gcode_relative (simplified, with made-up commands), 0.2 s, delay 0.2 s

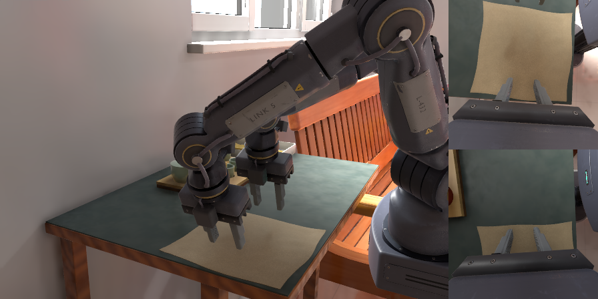R 374 200 49, 0 -32 -95, -100 0 0, 44. L 373 395 48, 0 -43 -90, -100 0 1, 44. Base. Camera 30 1024 411, 47 -84 -27, -87 -49 0

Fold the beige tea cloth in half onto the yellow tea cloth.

T1 G91 G1 X-0.5 Y2.9 Z-8.3 A0.2 B-0.1 C-0.5 S43.7
T2 G91 G1 X1.2 Y3.2 Z-7.3 A0.0 B-0.1 C-0.3 S44.4
